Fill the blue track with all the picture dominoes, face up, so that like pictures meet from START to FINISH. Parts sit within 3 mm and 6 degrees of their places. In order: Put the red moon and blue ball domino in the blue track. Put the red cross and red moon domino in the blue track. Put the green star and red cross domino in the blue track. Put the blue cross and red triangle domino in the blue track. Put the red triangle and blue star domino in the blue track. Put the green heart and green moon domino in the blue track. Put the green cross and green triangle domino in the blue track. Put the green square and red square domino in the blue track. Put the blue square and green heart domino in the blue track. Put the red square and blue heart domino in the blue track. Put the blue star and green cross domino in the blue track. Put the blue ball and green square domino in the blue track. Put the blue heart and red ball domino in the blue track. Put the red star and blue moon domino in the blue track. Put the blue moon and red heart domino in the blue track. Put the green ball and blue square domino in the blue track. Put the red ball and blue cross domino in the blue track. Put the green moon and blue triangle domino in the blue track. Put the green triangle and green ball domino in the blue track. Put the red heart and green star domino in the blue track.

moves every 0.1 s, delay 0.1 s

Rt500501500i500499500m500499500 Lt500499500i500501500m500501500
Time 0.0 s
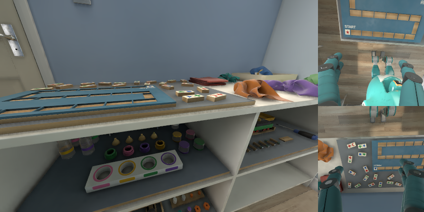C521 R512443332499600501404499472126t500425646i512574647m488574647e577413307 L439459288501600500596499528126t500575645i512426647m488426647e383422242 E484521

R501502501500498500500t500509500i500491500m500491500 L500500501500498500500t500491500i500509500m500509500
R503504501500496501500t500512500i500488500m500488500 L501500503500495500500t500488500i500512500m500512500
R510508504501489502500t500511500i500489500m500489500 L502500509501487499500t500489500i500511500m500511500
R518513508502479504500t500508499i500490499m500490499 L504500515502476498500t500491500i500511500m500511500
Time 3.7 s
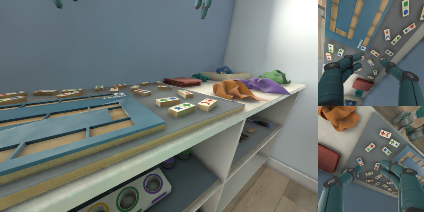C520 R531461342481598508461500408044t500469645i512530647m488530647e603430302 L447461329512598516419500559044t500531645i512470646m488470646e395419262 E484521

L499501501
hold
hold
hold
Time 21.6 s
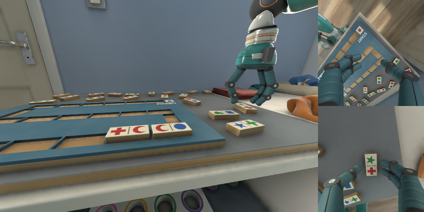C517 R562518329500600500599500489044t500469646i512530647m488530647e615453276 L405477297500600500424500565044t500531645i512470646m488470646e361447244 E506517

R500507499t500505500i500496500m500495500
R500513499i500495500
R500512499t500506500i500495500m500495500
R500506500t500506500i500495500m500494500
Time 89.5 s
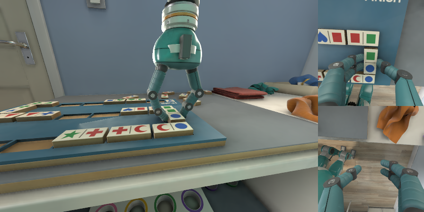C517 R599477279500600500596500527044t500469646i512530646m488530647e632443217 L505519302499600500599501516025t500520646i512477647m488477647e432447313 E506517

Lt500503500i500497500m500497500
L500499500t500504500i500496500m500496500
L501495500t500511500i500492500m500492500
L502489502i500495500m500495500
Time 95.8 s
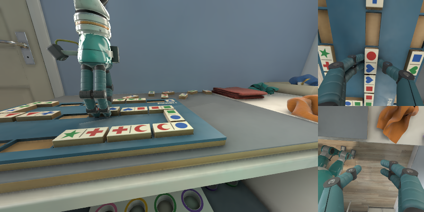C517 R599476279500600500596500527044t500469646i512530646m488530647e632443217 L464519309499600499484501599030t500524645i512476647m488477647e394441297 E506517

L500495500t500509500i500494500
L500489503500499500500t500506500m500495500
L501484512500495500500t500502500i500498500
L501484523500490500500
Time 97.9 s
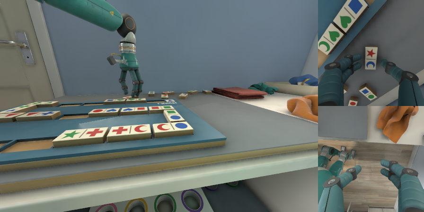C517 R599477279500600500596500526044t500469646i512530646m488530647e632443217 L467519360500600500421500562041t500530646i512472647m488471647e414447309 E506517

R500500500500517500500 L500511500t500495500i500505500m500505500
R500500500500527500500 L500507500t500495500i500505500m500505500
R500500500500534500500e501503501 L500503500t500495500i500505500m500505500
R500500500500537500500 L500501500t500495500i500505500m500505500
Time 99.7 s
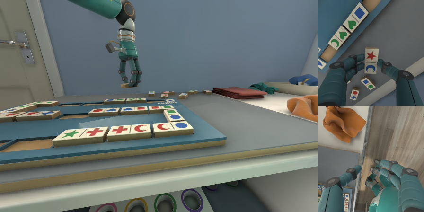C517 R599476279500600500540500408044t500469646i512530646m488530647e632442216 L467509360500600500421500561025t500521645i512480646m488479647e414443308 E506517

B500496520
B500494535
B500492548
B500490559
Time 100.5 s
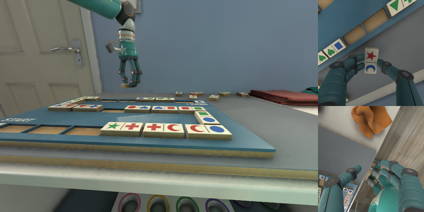C517 R603476282500600500542500409044t500469646i512530646m488530647e637442220 L469509361500600500420500560025t500521645i512480646m488479647e417443308 E506517

B500489568
B500490560
B500492550
B500494537
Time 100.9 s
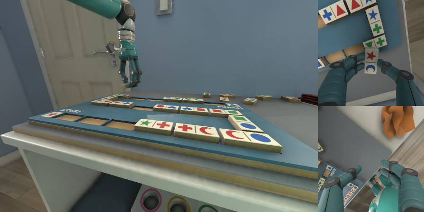C517 R603476281500600500541500409044t500469646i512530646m488530647e637442218 L469509360500600500420500560024t500521645i512480646m488479647e417442307 E506517

B500496523
hold
hold
hold
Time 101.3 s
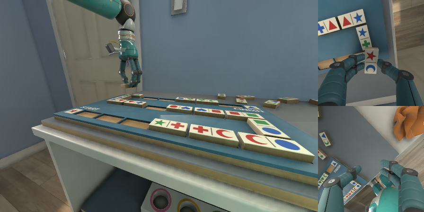C518 R604479282500600500540500409044t500469646i512530646m488530647e637445220 L471511362500600500421500561024t500521645i512480646m488479647e418445310 E506517

hold
L500500499
L499500495500503500500
L497500488500509500500
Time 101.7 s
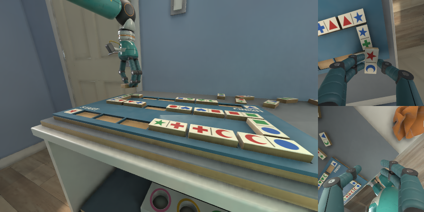C518 R604479282500600500540500409044t500469646i512530646m488530647e637445220 L471511362500600500421500561024t500521645i512480646m488479647e418445310 E506517

L492500473500520500500
L488500457499532500500
L485499445499540500500
L483500439499544500500
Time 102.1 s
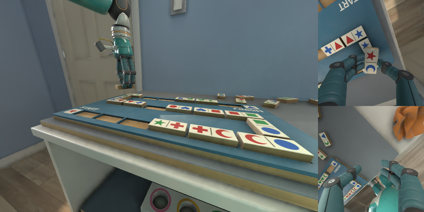C517 R603477276500600500539500408044t500469646i512530646m488530647e636443213 L468510344500600500449500586024t500521645i512480646m488479647e405442300 E506517

L483500437499545500500e462496473
L483501439499544500500e468498474
L486505446498539500500e473499477
L488511456498532500500
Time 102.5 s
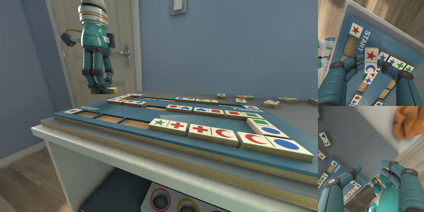C518 R604479282500600500540500409044t500469646i512530646m488530647e637445220 L461511325500600501502499600024t500521645i512480646m488479647e393442294 E506517

L493513473499521500500
L497513488499510500500
L499508496
hold
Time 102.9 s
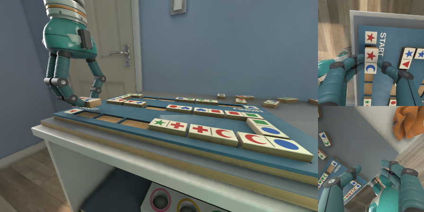C518 R604479282500600500540500409044t500469646i512530646m488530647e637445220 L458516312500600501535499594024t500521645i512480646m488479647e388444289 E506517

L500500500
hold
L500501500
L500504500
L500508500499499500500
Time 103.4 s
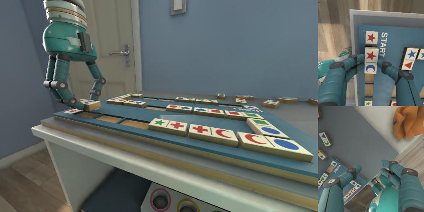C518 R604479282500600500540500409044t500469646i512530646m488530647e637445220 L458517312500600500535500594024t500521645i512480646m488479647e387444289 E506517

L500509500
L500508500
L500506500
L499504500
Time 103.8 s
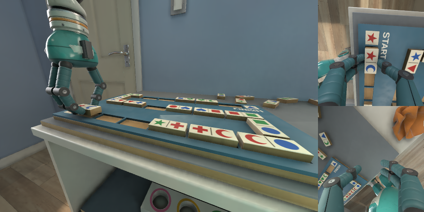C518 R604479282500600500540500409044t500469646i512530646m488530647e637445220 L458520312500600499534501594024t500521645i512480646m488479647e388446290 E506517

L499502500
L500501500m500509497
hold
hold
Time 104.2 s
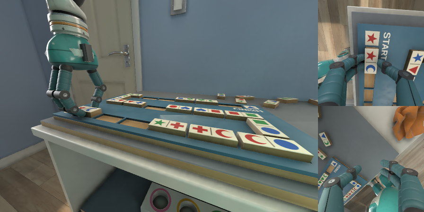C518 R604479282500600500540500409044t500469646i512530646m488530647e637445220 L458521312500600499534501594024t500521645i512480646m488479646e388446291 E506517

R502502503500503500500 Lt500495499i500504499m500505499
R505504507500508500500 L500502500t500499500i500500501m500500501
R510508516500518500500 L500501500t500502500i500498500m500498500
R516511525500528500500 Lt500503500i500497500m500497500
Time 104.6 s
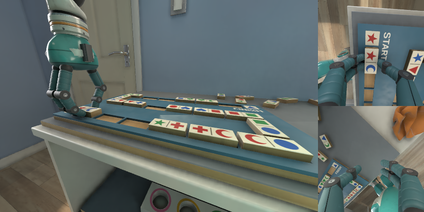C518 R605479284500600500535500407044t500469646i512530646m488530647e637445220 L458521312500600499534501594025t500522645i512479647m488479647e388446291 E506517

R520515531500535499500 Lt500504500i500496500m500496500
R523517534500538499500 L500498500t500508500i500492500m500491500
R524519535500539499500 L500483500t500509500i500491500m500491500
R524522535500540499500 L499466500t500506500i500494500m500494500
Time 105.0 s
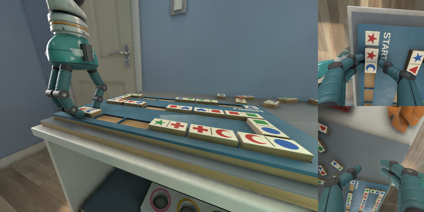C518 R613485296500600500488500401044t500469646i512530646m488530647e638445228 L458521312500600499534501594033t500526645i512475647m488475647e388446291 E506517

R523524534501540499500 L496456500500502500500t500502500m500498500
R523524534501540499500 L490453500500504500500
R523524535501540499500 L475452501500510500500e484488474
R523525535500540499500 L460453500500516500500
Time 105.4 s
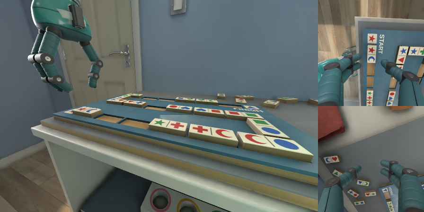C518 R623495311499600500434499425044t500469646i512530646m488530647e638448239 L455504312500600500537500593045t500532645i512470647m488470647e385441285 E506517

R523525535500540499500e495509530 L450457497500519500500
R523525535500540499500 L445462493499521501500
R523522536501539498500 L445469489499523501500
R523522535501539498500 L447477485500523501500
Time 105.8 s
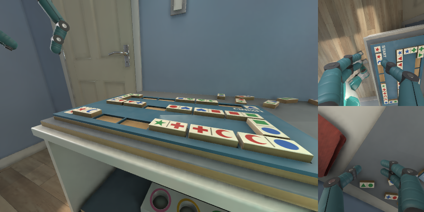C518 R632506327499600499403499475044t500469646i512530646m488530647e635453252 L436485310501600500560500580045t500531645i512470647m488470647e375441269 E506517

R523520535501540499500 L451487482500521501500
R522518533501538499500 L457495482500518500500
R518515528500531499500 L471499487500513500500
R513511521500522499500 L485500492500507501500
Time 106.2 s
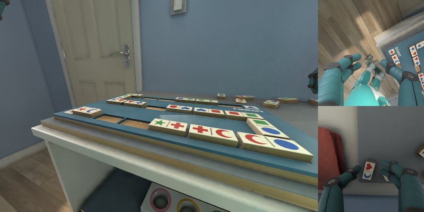C518 R642515342499600500405500532044t500469646i512530646m488530647e629459268 L415479303501600500582499558045t500531645i512470647m488470647e367447251 E506517

R508508512501512499500 L495501497499503501500
R503505504501505499500
R501502500 L500500500
R500500500
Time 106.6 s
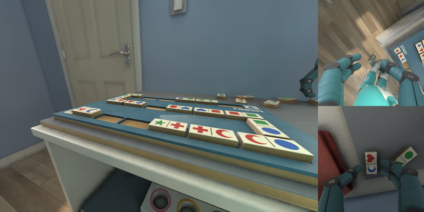C517 R646518341500600499416500554044t500469646i512530646m488530647e624461269 L410477298500600500586500551045t500531645i512470647m488470647e365447245 E506517

hold
hold
R499508500t500504500i500496500m500495500
R499515500t500505500i500495500
R499514499t500505500m500494500
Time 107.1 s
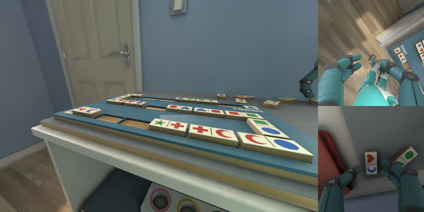C518 R645522347500600500415500552041t500471646i512529646m488528647e625464275 L411479301500600500585500552045t500531645i512470647m488470647e366448247 E506517

R499508500t500505500i500495500m500494500
R500503500t500505500i500496500m500494500
Rt500505500i500496500m500494500
Rt500505500i500496500m500494500
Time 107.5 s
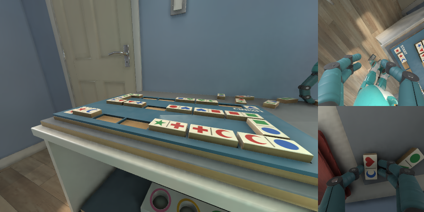C518 R645525347500600500415500552030t500476646i512524646m488522647e625464275 L411479301500600500585500552045t500531645i512470647m488470647e366448247 E506517

R500498500t500500499i500496500m500499500
R500492500t500502499i500499500m500498499
R498485499t500506498i500497499m500495498
R489479497500497500500t500511497i500495498m500492497
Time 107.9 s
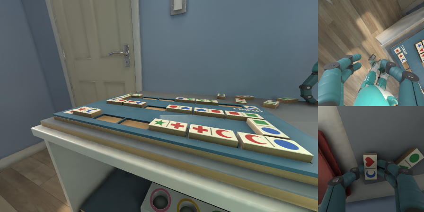C518 R645524347500600500415500552028t500476645i512521647m488521647e625464275 L411479301500600500585500552045t500531645i512470647m488470647e366448247 E506517

R476477495500493501500t500513496i500493497m500491497
R458483491500488501500i500493498
R443491488500484500500m500490497
R436497485499482500500e506491487
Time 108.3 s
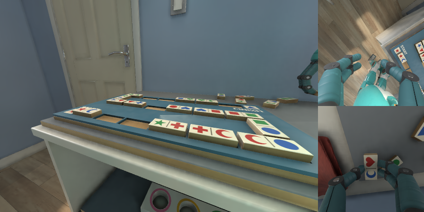C518 R635515345500600500410500543025t500479645i512521646m488520647e628459270 L411479301500600500585500552045t500531645i512470647m488470647e366448247 E506517

R433500485499481501500t500511497e502492494
R433501485500480501500
R433501485500480501500
R433500485499480501500
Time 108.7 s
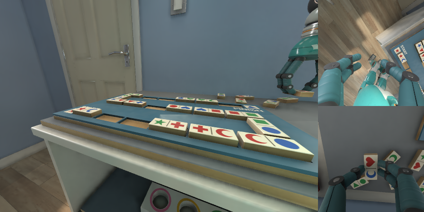C517 R608511333501600500402501518025t500479645i512521646m488520647e629453261 L411476299500600500586500551045t500531645i512470647m488470647e366445246 E506517

R432500486499480501500
R433500486500481501500
R434500486500481501500e482500525
R434500486499480500500e478501529
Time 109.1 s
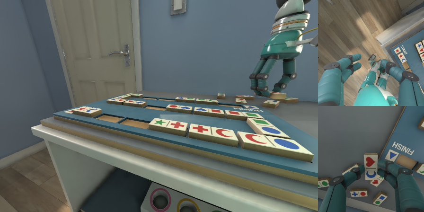C517 R579511327500600500401500489025t500479646i512521646m488520647e625454268 L411476298500600500586500551045t500531645i512470647m488470647e366445246 E506517

R433500486499480500500e472503533
R433500486500481501500e468502534
R434500486500481501500e465501532
R434500486500481500500
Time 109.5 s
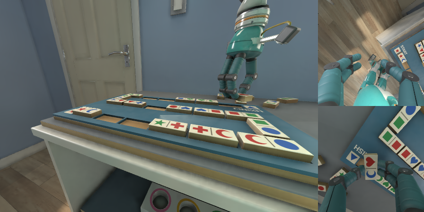C518 R549514325500600500409500459025t500479646i512521646m488520647e614458286 L411479301500600500585500552045t500531645i512470647m488470647e366448247 E506517

R434500486500480500500
R434500486500480501500
R434500486500481501500
R433500486500481500500
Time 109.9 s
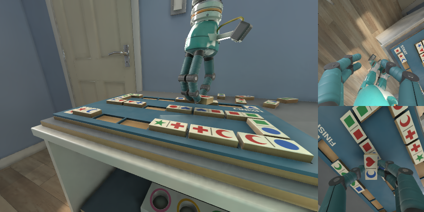C518 R521514318500600500425500434025t500479646i512521646m488520647e594459300 L411479301500600500585500552045t500531645i512470647m488470647e366448247 E506517

R433500486500480500500e438497516
R433500486500480501500
R435500486500481501500
R443503488500484500500
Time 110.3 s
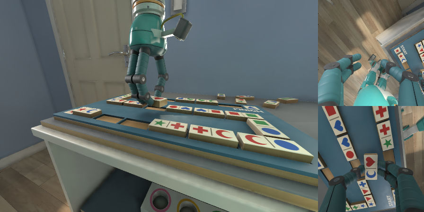C518 R492514311500600500447500415025t500479646i512521646m488520647e567459307 L411479301500600500585500552045t500531645i512470647m488470647e366448247 E506517

R454505490500487500500
R472506494500491501500
R488506498
R497504500
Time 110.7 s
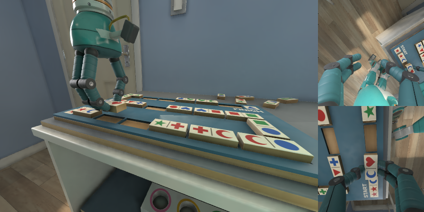C518 R472516306501600500465500406025t500479646i512521646m488520647e547460306 L411479301500600500585500552045t500531645i512470647m488470647e366448247 E506517

hold
hold
hold
R500503500500498500500
R500507499500497501500
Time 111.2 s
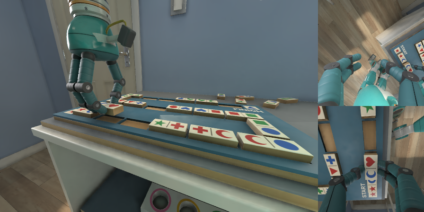C518 R471517306500600500465500406025t500479646i512521646m488520647e546460306 L411479301500600500585500552045t500531645i512470647m488470647e366448247 E506517

R500509499500497501500
R501508500
R500506500
R500504500
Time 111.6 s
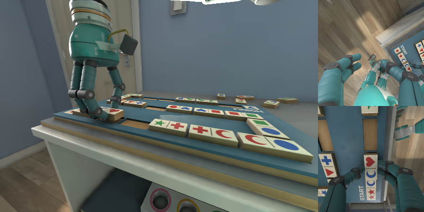C518 R471521306499600500469500405025t500479646i512521646m488520647e547463306 L411479301500600500585500552045t500531645i512470647m488470647e366448247 E506517

R500502500
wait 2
Rt500505498i500496499m500495499
Rt500499500i500499500m500499500
Rt500498500i500502500m500501500
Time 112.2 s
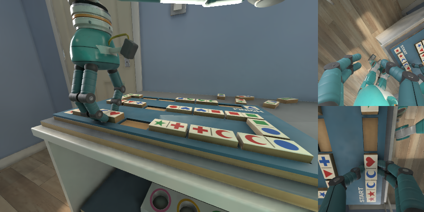C518 R471521306499600500468500405026t500478646i512521646m488520647e547463306 L411479301500600500585500552045t500531645i512470647m488470647e366448247 E506517

Rt500498500i500503500m500503500
Rt500497500i500505500m500504500
R500499500t500492500i500508500m500509500
R500494500t500493500i500506500
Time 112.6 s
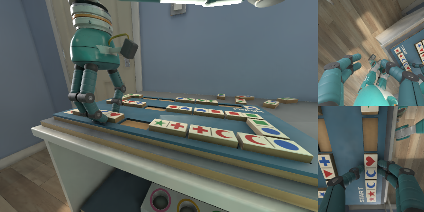C518 R471521306499600500468500405032t500475646i512525647m488523647e547463306 L411479301500600500585500552045t500531645i512470647m488470647e366448247 E506517

R502488501500501500500
R510485507500505499500
R520485514500510500500
R534489522500517500500
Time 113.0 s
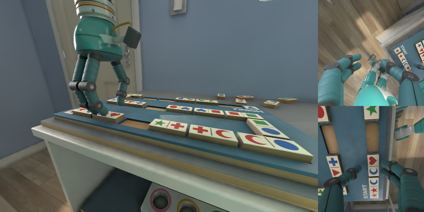C518 R474516308500600500464500407044t500469646i512530647m488530647e548461306 L411479301500600500585500552045t500531645i512470647m488470647e366448247 E506517

R545496529500522500500
R551500533500525500500
R552501534500526500500
R552500535500526499500
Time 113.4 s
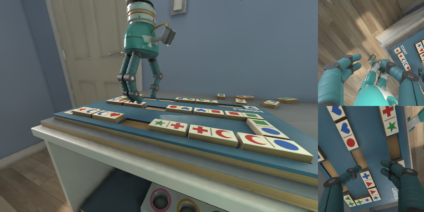C518 R493515321499600500435499424044t500469646i512530647m488530647e565459307 L411479301500600500585500552045t500531645i512470647m488470647e366448247 E506517

R552500535500526499500
R552500534500526500500
R552500534500526500500
R553500535500526500500
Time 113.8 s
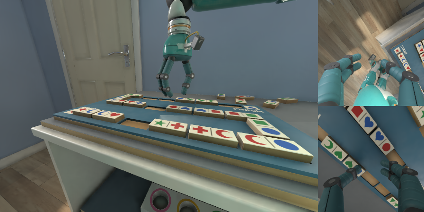C518 R516515336499600500411499454044t500469646i512530647m488530647e582460304 L411479301500600500585500552045t500531645i512470647m488470647e366448247 E506517

R552500535501526499500
R552500534501526499500
R552500534500526499500
R552500535500526500500
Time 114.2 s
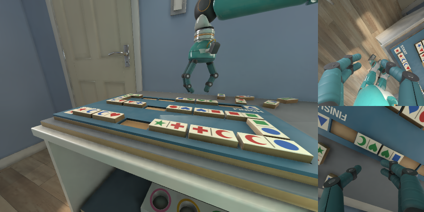C518 R541515354500600500400500497044t500469646i512530647m488530647e593460300 L411479301500600500585500552045t500531645i512470647m488470647e366448247 E506517

R551499535501526500500
R551499534501526499500
R549501533501524499500
R540505527501520499500
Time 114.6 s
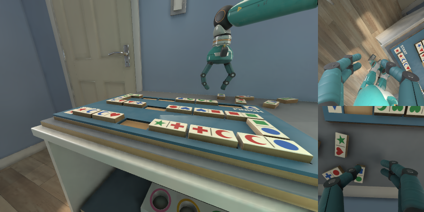C518 R560515367499600500405500530044t500469646i512530647m488530647e594461300 L411479301500600500585500552045t500531645i512470647m488470647e366448247 E506517

R530510520501515499500
R516513511500508500500
R506512504
R500508501
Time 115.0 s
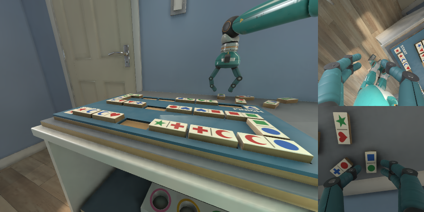C518 R571519374499600499412500547044t500469646i512530647m488530647e590463302 L411479301500600500585500552045t500531645i512470647m488470647e366448247 E506517

R500503500501500499500
hold
R500499500
R499501500t500505500i500496500m500495500
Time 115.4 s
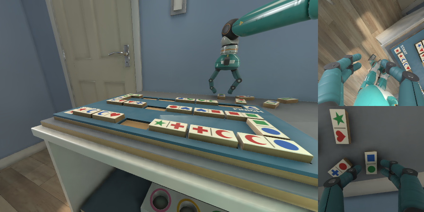C518 R571520374500600500412500547044t500469646i512530647m488530647e590464302 L411479301500600500585500552045t500531645i512470647m488470647e366448247 E506517

R499507499t500506500i500495500m500494500
R499513498500501500500
R500512499t500506500i500495500m500494500
R500507500t500506500i500495500m500494500
